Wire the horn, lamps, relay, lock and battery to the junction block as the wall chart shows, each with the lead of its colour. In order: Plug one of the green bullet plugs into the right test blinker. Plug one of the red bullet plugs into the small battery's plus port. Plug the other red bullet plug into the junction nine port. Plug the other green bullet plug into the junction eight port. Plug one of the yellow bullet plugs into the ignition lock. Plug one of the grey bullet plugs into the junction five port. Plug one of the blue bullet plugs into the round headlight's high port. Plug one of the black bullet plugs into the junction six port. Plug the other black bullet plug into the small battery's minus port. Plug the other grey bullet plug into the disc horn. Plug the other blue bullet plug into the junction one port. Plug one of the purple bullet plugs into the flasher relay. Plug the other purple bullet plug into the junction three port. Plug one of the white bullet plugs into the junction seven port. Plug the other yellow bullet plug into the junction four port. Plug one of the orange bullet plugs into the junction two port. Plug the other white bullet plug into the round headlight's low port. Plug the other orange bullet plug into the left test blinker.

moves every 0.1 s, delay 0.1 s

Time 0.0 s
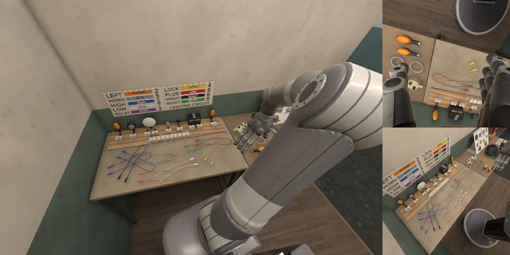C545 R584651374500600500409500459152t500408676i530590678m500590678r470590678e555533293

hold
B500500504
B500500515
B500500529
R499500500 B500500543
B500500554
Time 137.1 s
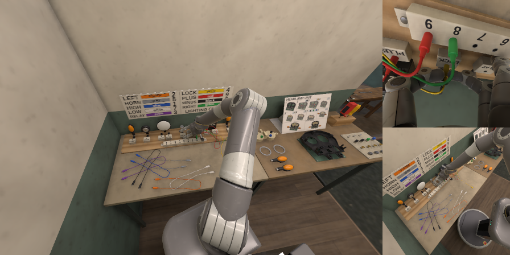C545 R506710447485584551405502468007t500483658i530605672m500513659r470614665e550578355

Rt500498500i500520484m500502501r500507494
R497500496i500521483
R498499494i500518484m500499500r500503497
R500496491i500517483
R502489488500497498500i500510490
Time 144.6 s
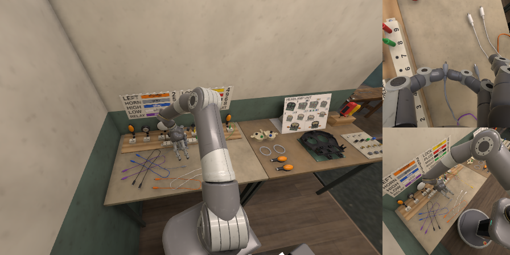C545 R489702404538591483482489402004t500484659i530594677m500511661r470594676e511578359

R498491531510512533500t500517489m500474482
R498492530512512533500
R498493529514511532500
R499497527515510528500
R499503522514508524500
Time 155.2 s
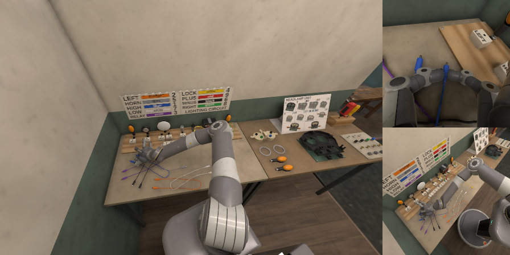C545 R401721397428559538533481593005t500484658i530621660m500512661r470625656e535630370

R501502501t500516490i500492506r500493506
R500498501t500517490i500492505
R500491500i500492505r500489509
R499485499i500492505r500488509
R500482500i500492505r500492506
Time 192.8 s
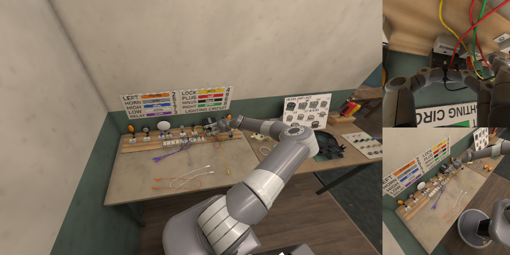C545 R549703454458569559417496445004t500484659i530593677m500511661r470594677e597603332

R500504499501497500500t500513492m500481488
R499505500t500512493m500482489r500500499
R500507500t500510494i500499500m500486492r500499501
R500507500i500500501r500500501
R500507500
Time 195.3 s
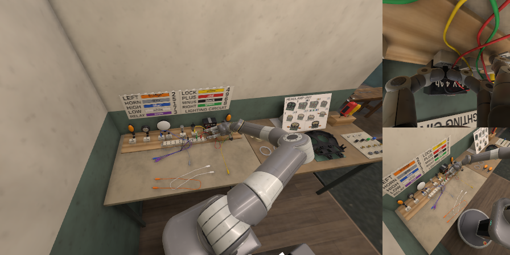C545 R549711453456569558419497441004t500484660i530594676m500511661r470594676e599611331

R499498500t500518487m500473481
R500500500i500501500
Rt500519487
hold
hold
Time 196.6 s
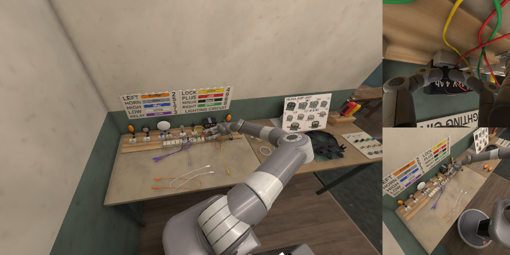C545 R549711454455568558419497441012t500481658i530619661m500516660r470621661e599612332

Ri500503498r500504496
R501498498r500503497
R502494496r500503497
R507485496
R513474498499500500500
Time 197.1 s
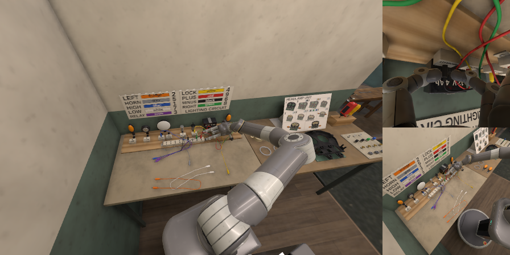C545 R550710453456568558419497441016t500479657i530625657m500519660r470622659e599610331

R509468493492500499500m500499500
R499469483482500498500
R483478473475501498500e467447516
R470491466471503497500e458454523
R464500463468504495500e452464529
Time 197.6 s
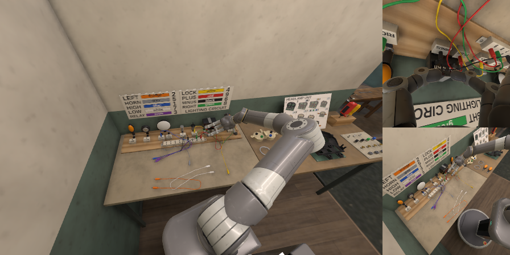C545 R550695445457580541418485444016t500479657i530625657m500518660r470622659e592590332

R461501464468503494500e451476530
R461502464468503494500e451487531
R462502463468504493500
R462504463469504492500
R461507463469504491500
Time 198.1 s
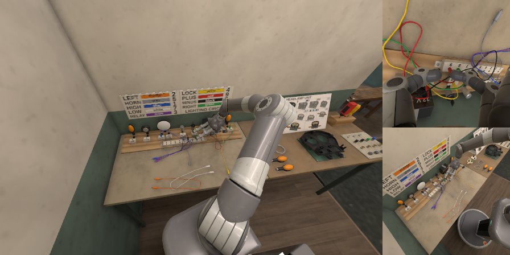C545 R530696423467594492412466466016t500479657i530625657m500518660r470622659e567578347

R461510464469503491500
R462513464470503491500
R463517464471503490500
R465520465473502490500
R469522468476501490500
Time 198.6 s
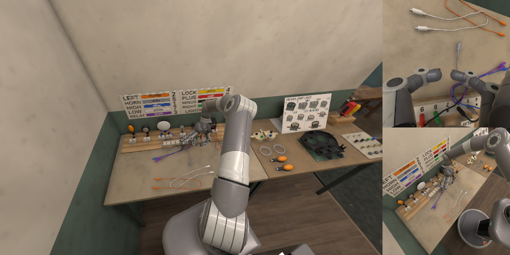C545 R510702402479580444405470491016t500479657i530625657m500518660r470622659e544590362

R475522472480501492500
R482519479485500494500
R491514487491500496500
R496509493496500498500
hold
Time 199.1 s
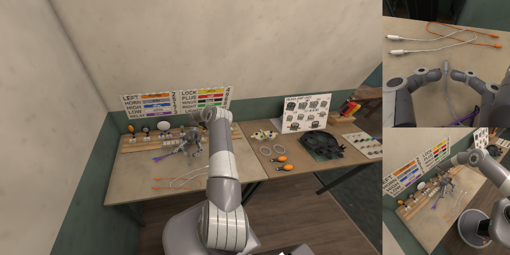C545 R498712388488560421402482501016t500479657i530625657m500518660r470622659e530608369

hold
hold
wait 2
R501500500
hold
hold
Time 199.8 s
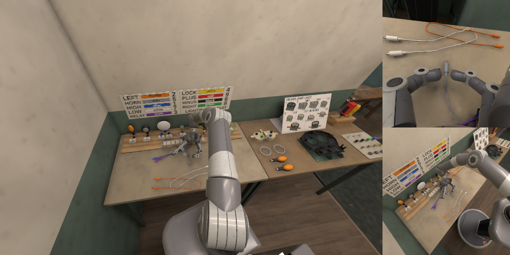C545 R498713388488559420402482501016t500479657i530625657m500518660r470622659e529609369

R499500499
R497504495
R495508491499501501500
R495512489
R497514490500501500500
R498512493
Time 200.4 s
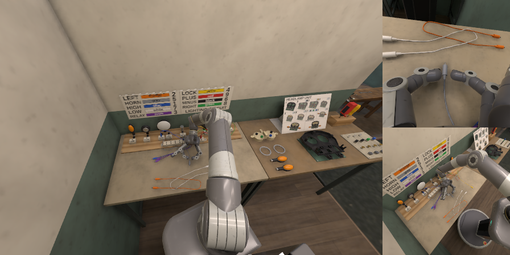C545 R496716384487558420402481502016t500479657i530625657m500518660r470622659e530611370

R499509496
R500507499
R500505500t500504500m500496500r500502498
hold
Rt500504501m500496501
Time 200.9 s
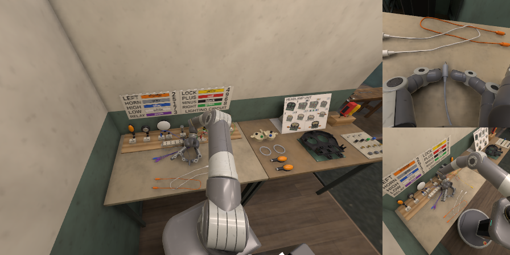C545 R496720383487559420402482503014t500480657i530625657m500518660r470622659e530613370

Rt500504500m500496500
Rt500504500m500495500
Rt500504500m500495500
Rt500504500m500495500
Rt500503498i500499500m500495497
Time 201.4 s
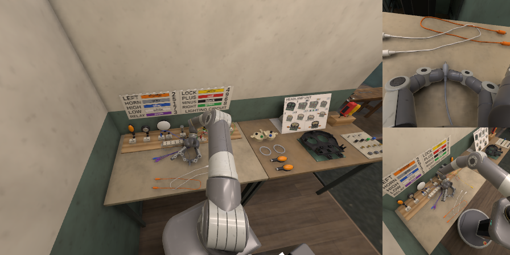C545 R496720383487559420402483503005t500484658i530625657m500512661r470621660e529612370

Rt500510494i500496503m500485490r500499500
Rt500515490i500493506m500476483r500496503
Rt500517489i500492506m500474482r500493506
R499499499i500492506r500494504
R500495499i500492506r500495504
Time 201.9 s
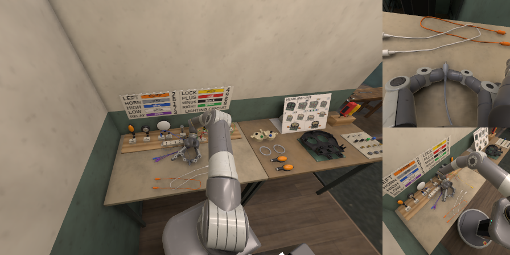C545 R496720383487559420402482503004t500484659i530619662m500512661r470615665e530612370

R500489500i500492505r500495504
R500484500t500516490i500492505m500476484r500493505
R500481500t500513492i500492505m500481488r500495503
R500481500t500509495i500492505m500486492
R500485500i500492505
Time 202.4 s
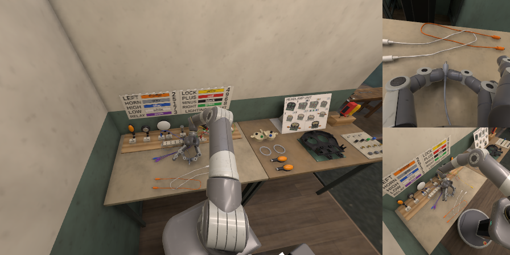C545 R496714382487559420402482503004t500484659i530606670m500512661r470606671e531607369

R500490500i500492504r500504498e504494498
hold
hold
R500500500i500497501r500503498
Rr500500499
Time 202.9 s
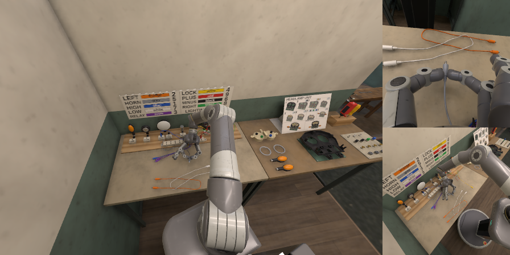C545 R496709383487559420402482503004t500484659i530596676m500511661r470606671e532604368

R500500499
R500499496r500498501
R499499491r500494503
R499498482r500493504
R499498475
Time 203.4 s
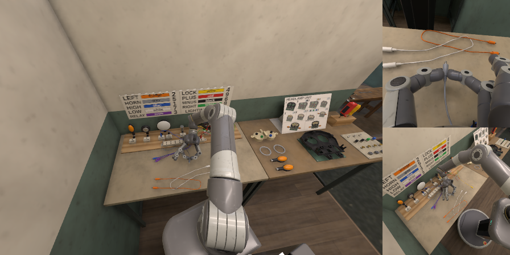C545 R496709381487559420402482503004t500484659i530594676m500511661r470605672e532602368

R499497470t500510494m500485491r500496502
R498496467t500511493m500483489r500497501
R498496466t500513492m500480488
R499496466t500514491m500478486r500498501
R499496467t500516490m500476484r500498501
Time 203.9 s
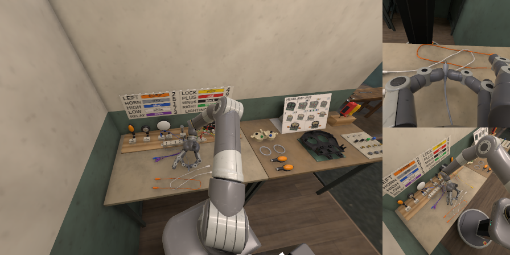C545 R495708364487559420402482503004t500484659i530594676m500511661r470597676e537591364

R499497467t500517489m500474482
R499497466
R498496466
R498496466
R498497467
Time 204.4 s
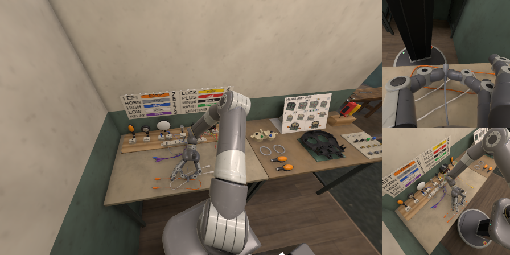C545 R494706344487559420402482503004t500484659i530594676m500512661r470595676e539582360

R499497470
R499497473
R499498480t500514491i500499501m500478486r500498501
R499498488t500511493i500496502m500483489r500496501
R500499495t500509495i500497501m500486492r500497501
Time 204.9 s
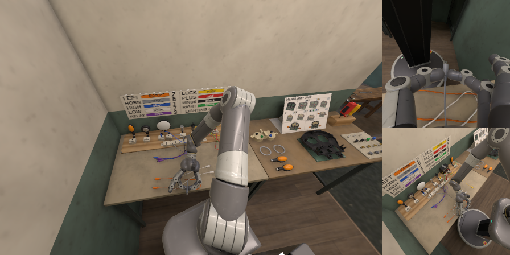C545 R493704329487559420402482503004t500484659i530594676m500512661r470595676e541577357

Ri500499500r500499500
Ri500502499r500502499
hold
R499499501
R496495504502500500500
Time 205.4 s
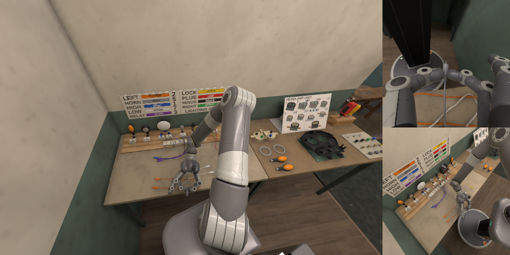C545 R493704328487559420402482503004t500484659i530593677m500511661r470593677e541576357

R490491508504499500500
R480489517505499499500
R471489526507499498500
R466491530508498499500
R465492530509498499500
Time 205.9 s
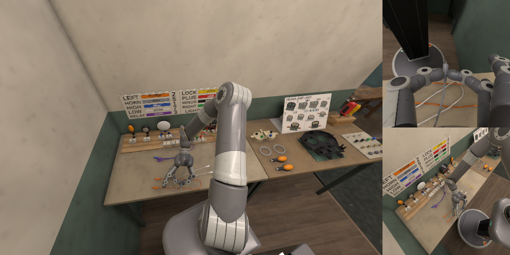C545 R483699337489567426401483499004t500484659i530593677m500511661r470593677e535571355

R465493531509498499500t500510494i500501499m500485491r500501500
R464493531509498499500t500511493m500483489
R463494531510498500500t500509494m500485491
R464495531511498500500
R464496530512498500500t500511493m500483489
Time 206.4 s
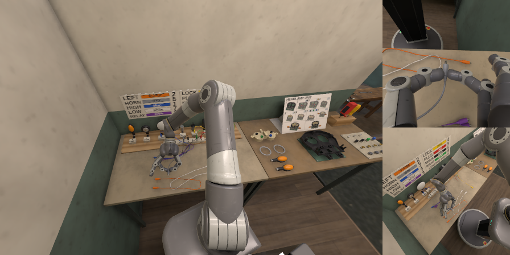C545 R462696355494579439401486492004t500484659i530594676m500511661r470595676e521569355

R464497530513498500500t500513492m500480487
R464497531513497501500t500514490m500478485
R464497531514497502500t500516489m500476483
R465498532515497502500t500517488m500474481
R466497532515496502500e481502497
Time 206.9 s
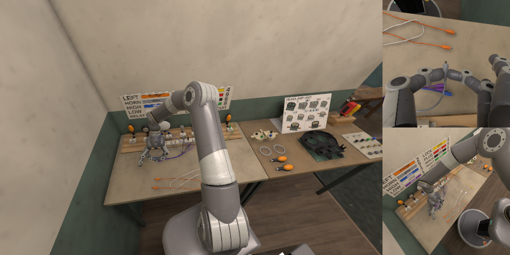C545 R442694373496591459402488484004t500484659i530594676m500512661r470595676e507569353

R467498533516496502500
R469498535517496503500
R472497537518496504500
R476497539518495505500
R480497541519495505500
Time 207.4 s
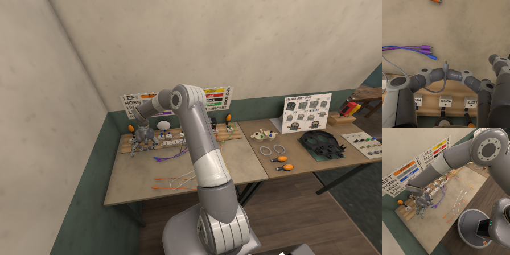C545 R425693393493599488404490473004t500484659i530594676m500512661r470595676e496570351

R482498543520495505500
R485498543522494506500
R487500543523494507500
R489504543523493507500
R490509542524493507500
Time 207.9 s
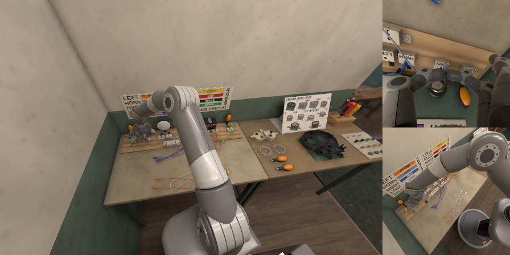C545 R415692418482595525409493459004t500484659i530594676m500512661r470595676e490570349

R491515533522493506500
R494519523517494505500
R498518512511496504500
R500514505506498502500
hold
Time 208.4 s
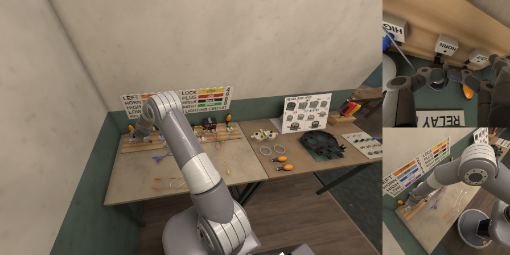C545 R410700432470582549414499449004t500484659i530594676m500511661r470595676e477574344

R502502500t500516489i500500501m500475483r500499500
R502501500501500500500t500513492i500498501m500480488r500497501
Rt500509494i500496502m500485491r500496501
Ri500498501m500486492r500499500
Rr500501500
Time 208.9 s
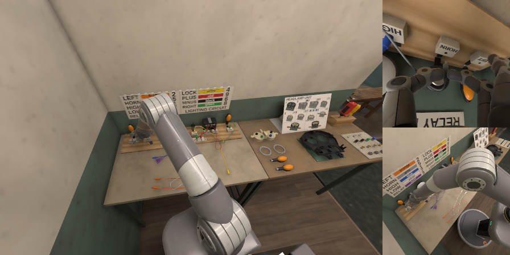C545 R411701432470581550414500448004t500484659i530592677m500511661r470591677e472574342

Ri500502499
hold
R500503500
R501508500502500502500r500501499
R501508500504500503500
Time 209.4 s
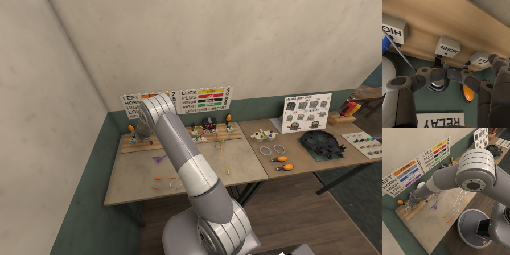C545 R411702432469580551414500449004t500484659i530594677m500511661r470593677e472575342

R499505499t500510494i500501500m500484491
R499504500t500512493m500482489e487505492
R502506502t500510494i500499500m500484491r500499500e490507496
R500507500t500509494i500499500m500486491e493506497
R499506499r500500501e495505498
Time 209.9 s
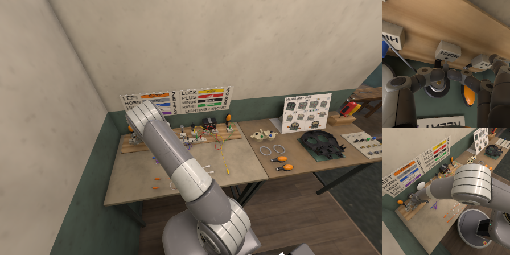C545 R411706432468578553414499449004t500484659i530594677m500511661r470593676e462578336

R500504500i500501500r500501500e496504499
R501503500e497503500
R500503500e498502499
R500503500m500485491e499503501
R501503500t500511493m500483489r500501500
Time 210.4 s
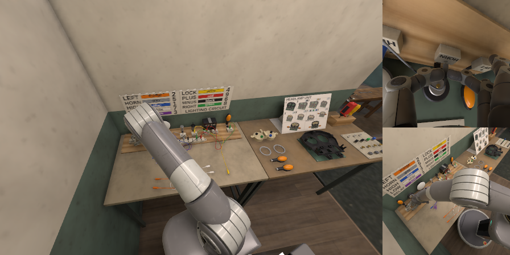C545 R410708432467578553414499448004t500484659i530594676m500512661r470594676e460580336

R501505500t500513492m500480488
R500506500t500514491m500478486
R500507500t500516490m500476484
R501508500t500517489m500474482
R501510499m500473481
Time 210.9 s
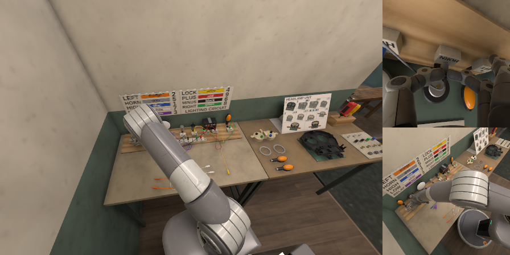C545 R410709433467578553414499448004t500484659i530594677m500512661r470595676e459581336

R500511499
R500511500
R500509500
hold
hold
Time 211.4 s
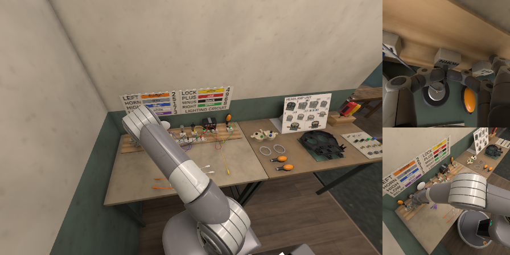C545 R410710432467578553414500448004t500484659i530594677m500511661r470595676e458582336

R500501500
R500498500
hold
Rm500476484r500499500
Rt500515490i500499500m500478485
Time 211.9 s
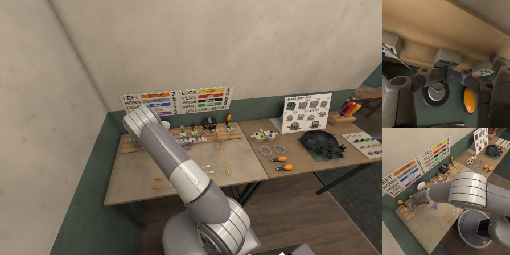C545 R411710432468578553414500448003t500484659i530594677m500511661r470595676e459582335

Rt500516489m500476484
Ri500501499m500477484r500501499
Rt500510493i500511495m500485490r500511495
Rt500501496i500517491m500499496r500520489
Rt500495498i500522487m500507499r500519489
Ri500519487m500508499r500518488
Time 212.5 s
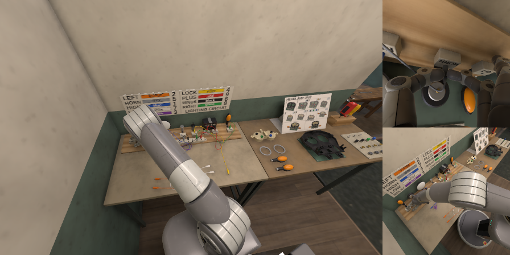C545 R411710432468578553414500448004t500484659i530602673m500511661r470603672e459582335

Rt500494500i500514489m500508501r500514489
Rt500497500i500509492m500504500r500510492
Rt500499500m500501500
R501499499i500503498r500504496
R503496497i500501500r500502498
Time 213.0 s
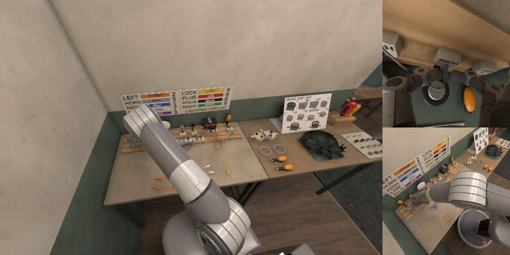C545 R411710432468578553414499448017t500479657i530623657m500519660r470623659e459582336

R505492493
R508486486498501499500r500503497
R512483480496502499500r500503497
R514486479493503498500
R513491478490504497500
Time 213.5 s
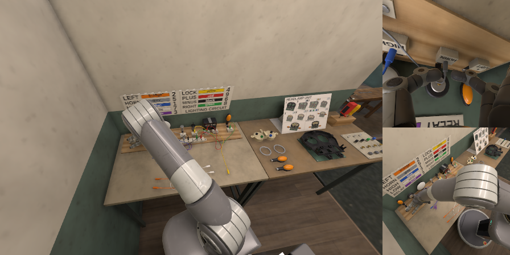C545 R414704426469580552414499450017t500479657i530624657m500519660r470623659e462573333

R513491479490505498500
R516492473487507497500e545486519
R519495464481509494500e544491519
R522497460477511492500
R523498459477512491500
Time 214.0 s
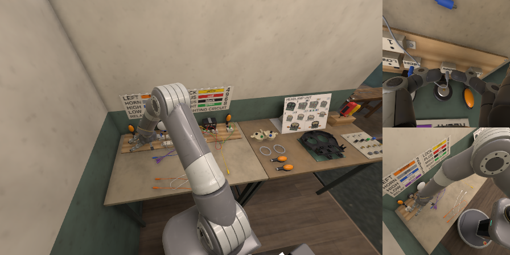C545 R423700411480592535408495462017t500479657i530624657m500519660r470622659e485564342

R520499462479512491500
R517502466481511492500
R513507476486508494500
R508510488491504496500
R503508495495502497500
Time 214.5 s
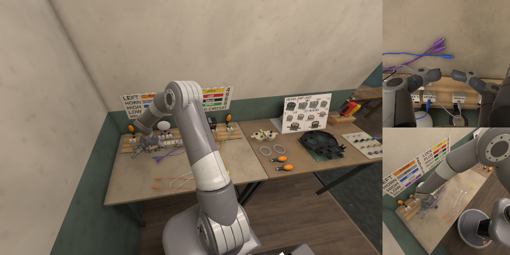C545 R434701391498600504402498482017t500479657i530624657m500519660r470622659e492564345

hold
hold
hold
R499495501
R497493502500501501500
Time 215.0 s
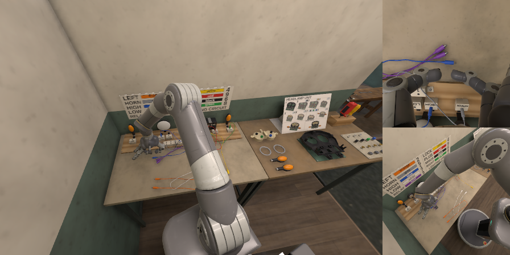C545 R434703390500600500401500484017t500479657i530624657m500519660r470622659e492566347

R494508504500502501500
R492526506500503500500
R494528504
R498518501
R501507499
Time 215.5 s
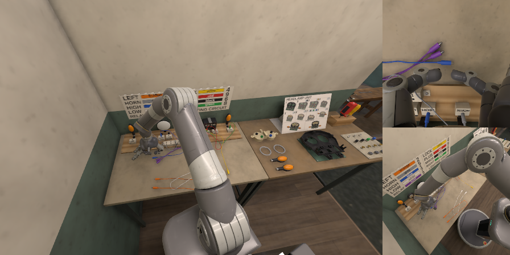C545 R432710392500600499401500488017t500479657i530624657m500519660r470622659e489572349

hold
hold
R499507501
R499514501
R499516501
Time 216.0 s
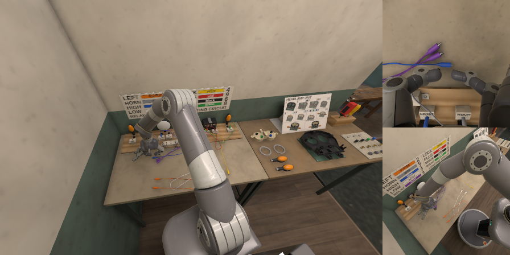C545 R431713392500600500401500487017t500479657i530624657m500519660r470622659e487574351

R499513501501500500500
R500509500
R501506499
R500504500
R499502500
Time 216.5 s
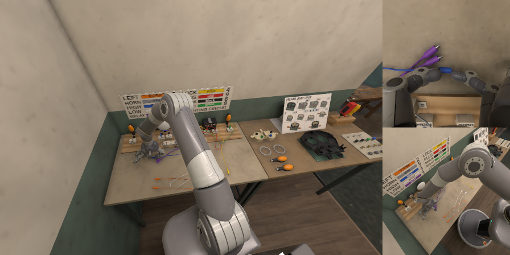C545 R431720393500600500401500488017t500479657i530624657m500519660r470622659e486578352

R496502499t500500501
R493502499
R488502498t500500502
R483502497
R481502497t500500502
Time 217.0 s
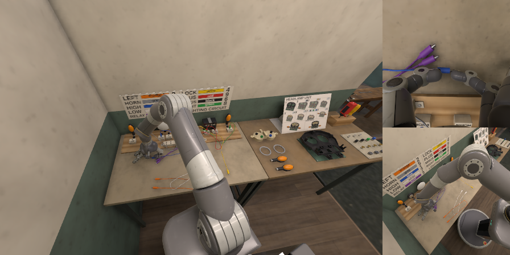C545 R428720392500600501401500488016t500479657i530624657m500519660r470622659e483579352

R481502497t500500502
R486503497
R490502498
R495499499
R498494499
